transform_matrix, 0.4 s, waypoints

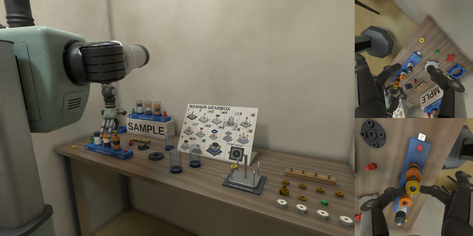R 551 23 957, -2 -1 -100, -100 1 2, 25, tips 0 -24 128, 23 90 139, 0 18 131, -23 90 139. L 591 322 1147, 0 0 -100, 97 23 0, 56, tips 0 38 145, 23 -101 130, 0 -36 146, -23 -103 129. Base. Camera -493 -546 1291, 96 18 -22, 18 -98 -3
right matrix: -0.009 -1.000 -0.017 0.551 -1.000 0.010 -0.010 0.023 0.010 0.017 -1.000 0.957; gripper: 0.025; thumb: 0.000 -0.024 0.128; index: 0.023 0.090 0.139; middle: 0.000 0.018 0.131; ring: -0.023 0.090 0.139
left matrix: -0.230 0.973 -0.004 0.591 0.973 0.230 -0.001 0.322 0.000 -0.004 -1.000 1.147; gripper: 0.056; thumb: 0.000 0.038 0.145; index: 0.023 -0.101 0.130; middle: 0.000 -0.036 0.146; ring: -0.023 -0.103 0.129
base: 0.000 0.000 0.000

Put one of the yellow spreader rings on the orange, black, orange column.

right matrix: -0.009 -1.000 -0.017 0.550 -1.000 0.009 -0.009 0.015 0.010 0.017 -1.000 0.954; gripper: 0.010; thumb: 0.000 -0.021 0.128; index: 0.023 0.089 0.138; middle: 0.000 0.015 0.129; ring: -0.023 0.091 0.138
left matrix: -0.229 0.973 -0.004 0.591 0.973 0.229 -0.002 0.322 -0.001 -0.005 -1.000 1.147; thumb: 0.000 0.039 0.145; index: 0.023 -0.104 0.128
